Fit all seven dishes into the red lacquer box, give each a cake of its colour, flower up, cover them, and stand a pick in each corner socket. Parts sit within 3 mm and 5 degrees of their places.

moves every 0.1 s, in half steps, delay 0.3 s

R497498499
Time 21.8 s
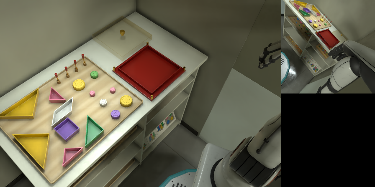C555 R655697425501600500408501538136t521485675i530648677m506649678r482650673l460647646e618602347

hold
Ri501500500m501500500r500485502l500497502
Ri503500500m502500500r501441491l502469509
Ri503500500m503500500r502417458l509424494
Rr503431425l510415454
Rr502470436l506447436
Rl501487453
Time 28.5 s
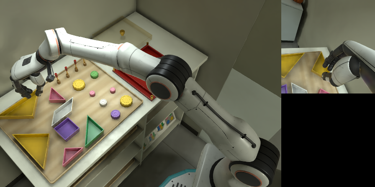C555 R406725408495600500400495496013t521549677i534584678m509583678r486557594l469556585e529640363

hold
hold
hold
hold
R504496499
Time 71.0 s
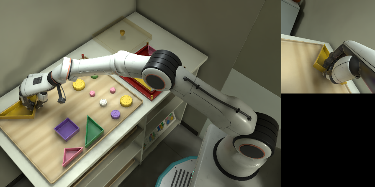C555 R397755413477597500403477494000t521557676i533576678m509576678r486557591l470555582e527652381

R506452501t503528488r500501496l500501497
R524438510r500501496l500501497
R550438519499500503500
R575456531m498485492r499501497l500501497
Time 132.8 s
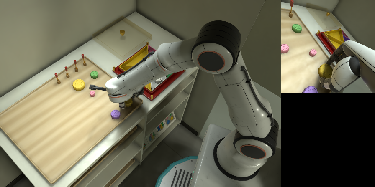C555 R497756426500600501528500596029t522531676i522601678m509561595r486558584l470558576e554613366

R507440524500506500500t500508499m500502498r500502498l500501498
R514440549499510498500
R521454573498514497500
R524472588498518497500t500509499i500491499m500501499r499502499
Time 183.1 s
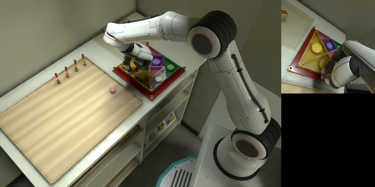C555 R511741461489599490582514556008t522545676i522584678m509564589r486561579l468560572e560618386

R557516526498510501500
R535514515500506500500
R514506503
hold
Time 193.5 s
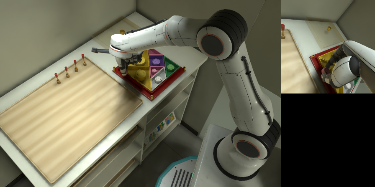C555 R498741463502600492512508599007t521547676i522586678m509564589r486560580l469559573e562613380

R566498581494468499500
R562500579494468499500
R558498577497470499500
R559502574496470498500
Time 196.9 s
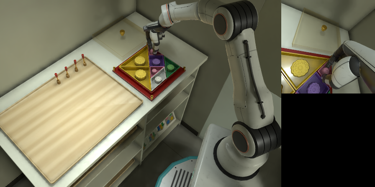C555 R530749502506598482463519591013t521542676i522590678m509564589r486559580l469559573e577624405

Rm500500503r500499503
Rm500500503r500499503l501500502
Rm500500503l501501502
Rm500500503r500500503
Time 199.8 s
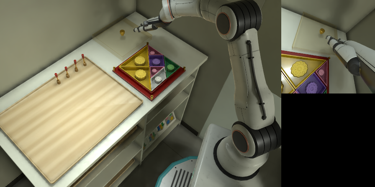C555 R530743503506598482463519591038t584644608i536699644m506709653r476696648l442671625e578621403

Rt458448491i501452495m502455437r506435430l519423445
Rt475470491r502485459l512476451
Rt489488495i500497499m501499492r501498490l504498478
Rt494498496m501500497r500501493l501500491
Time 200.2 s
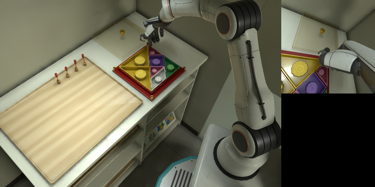C555 R530743502506598482463519591000t551585623i524576679m508564623r485560621l460564622e578621403

R502486496503502501500t498499497
R502464496507504503500t498499497m500500499r500501496
R504452492512510504500t498500497
R506460488519516504500
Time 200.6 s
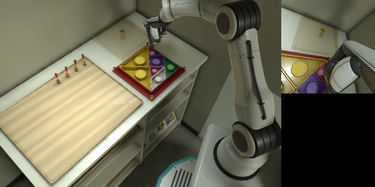C555 R530743502506598482463519591000t533563618i524569677m509562607r486556598l468555586e578621403

R507474485521518505500t498501499
R505488489518514505500
R503496491514512503500
R502498492514510503500
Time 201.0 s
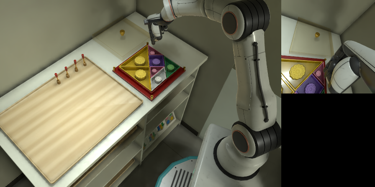C555 R531734502502600493471507595000t531562614i525567676m509562606r486557594l468555585e580613394

R503496493514510503500
R504498492513510501500
R502500492512508499500
R500500493510508500500
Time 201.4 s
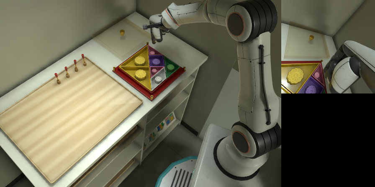C555 R531733501498600504479495598000t529563614i525567676m509562606r486557594l468555585e580611390

R503500493511510502500
R503498493513510501500
R500498490516512501500
R500498490520514501500
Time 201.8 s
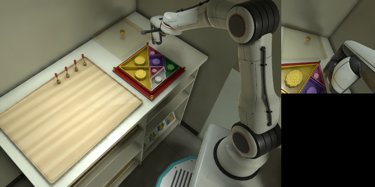C555 R531733500498599512486487598000t529563614i525567676m509562606r486557594l468555585e580610388

R502502489522516500500
R502506489524520500500
R503516486528522498500
R501536487529520497500
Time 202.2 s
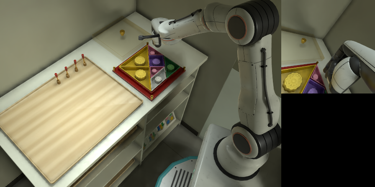C555 R531733499498597523494477597000t529563614i525567676m509562606r486557594l468555585e578609386

R500550490525518497500
R503554493513512498500
R502542496506504498500
R503522498
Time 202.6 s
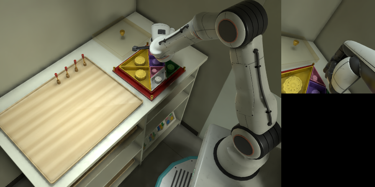C555 R532737497503591541507458591000t529563614i525567676m509562606r486557594l468555584e571612387

hold
hold
R502512499
R502524499500502500500
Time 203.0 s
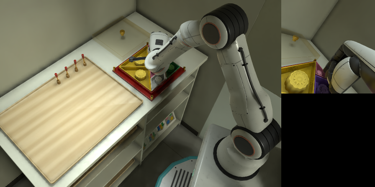C555 R532746497506588547511452587000t529563614i525567676m509562606r486557594l468555584e565619392

R503524498
R502512496
R503504493
R503502491
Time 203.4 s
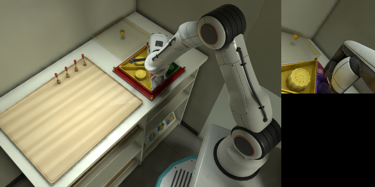C555 R532749497506588547512453587000t529563614i525567676m509562606r486557594l468555584e563621394

R503496493i500501500
R502488499
R501474502
R501464502
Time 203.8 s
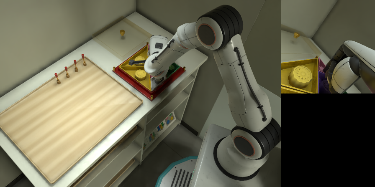C555 R532750496506588547512452587000t529563614i525567677m509562606r486557594l468555584e563621394

R502472499
hold
hold
hold
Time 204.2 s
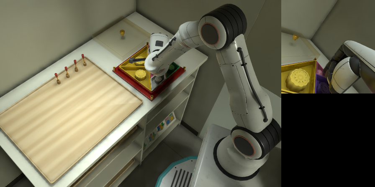C555 R532745496506588547512452587000t529563614i525565676m509562606r486557594l468555584e565618391

R499482498
R497472499
R492486498
R486508500497500499500
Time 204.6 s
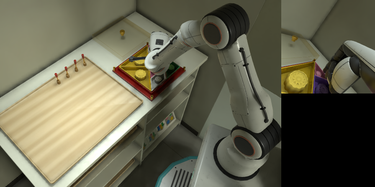C555 R532743496506588547512452587000t529563614i525565676m509562606r486557594l468555584e566617391

R490522500
R497522499
R501516497
hold
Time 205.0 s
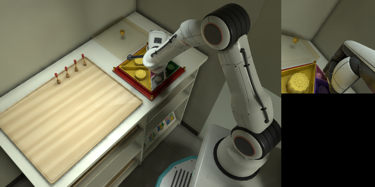C555 R529744497507589546512453588000t529563614i525565676m509562606r486557594l468555584e564618391

hold
hold
R503514498501500502500
R503526498503498501500
R504524499503498501500
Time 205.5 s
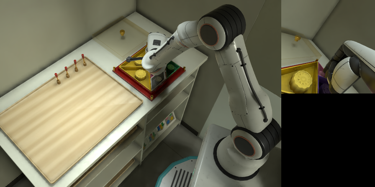C555 R529746496507588546512453588000t529563614i525565676m509562606r486557594l468555584e563619392

R504510502
R503504505
R505500507
R503494505i499503501
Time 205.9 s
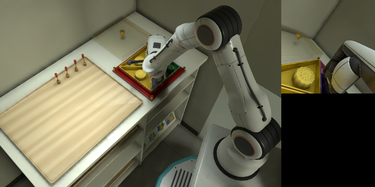C555 R530750497506588547511452587000t529563614i525566676m509562606r486557594l468555584e562622394

R501486502i499504501
R500472500
R502464499i500502501
R501474497
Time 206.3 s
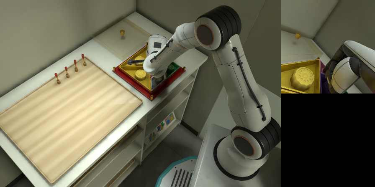C555 R530750498506588547511452587000t529563614i525566676m509562606r486557594l468555584e563622395

hold
hold
R502498499
R502494496
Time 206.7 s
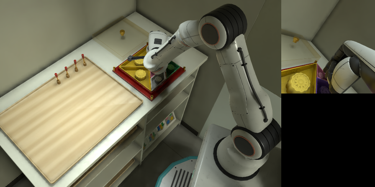C555 R530745498506588547512452587000t529563614i525568677m509562606r486557594l468555584e564619392

R505480487
R509466472
R517476444
R524500425
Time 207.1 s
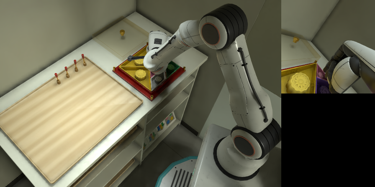C555 R530743497506588547511452587000t529563614i525568677m509562606r486557594l468555584e565618391

R518522441
R508534470497502499500
R505528489
hold
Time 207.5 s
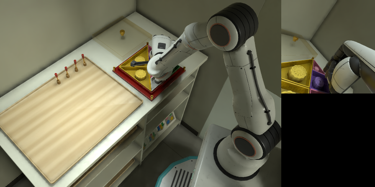C555 R534741485505588548511452587000t529563614i525568677m509562606r486557594l468555584e567613385

hold
R502512499500498500500
R501526497
R503526498
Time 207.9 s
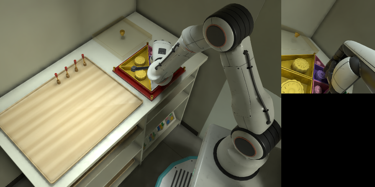C555 R534746483506588547512453587000t529563614i525568677m509562606r486557594l468555584e565614386

R502514499
R503504501
R504498502
R506492501i500499500
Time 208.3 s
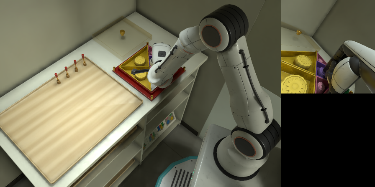C555 R535751483506588547511453587000t529563614i525568677m509562606r486557594l468555584e563617389

R504482499
R502472499
R502468499i500501500
R502480499
